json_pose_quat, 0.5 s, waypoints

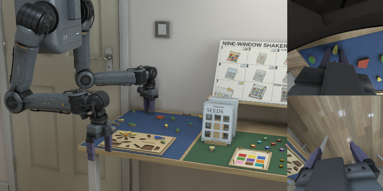R 300 -280 65, 0 0 -100, -34 -94 0, 94. L 326 464 18, 0 0 -100, 84 -54 0, 30. Base. Camera 835 -1777 720, -23 94 -26, 97 23 0
{"right": {"position": [0.300, -0.280, 0.065], "rotation": [0.001, -0.985, 0.171, 0.000], "gripper": 0.094}, "left": {"position": [0.326, 0.464, 0.018], "rotation": [0.001, -0.877, -0.481, 0.001], "gripper": 0.030}, "base": [0.000, 0.000, 0.000]}

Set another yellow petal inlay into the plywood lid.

{"right": {"rotation": [-0.002, -0.986, 0.167, -0.002]}, "left": {"rotation": [0.002, -0.877, -0.481, 0.001], "gripper": 0.000}}
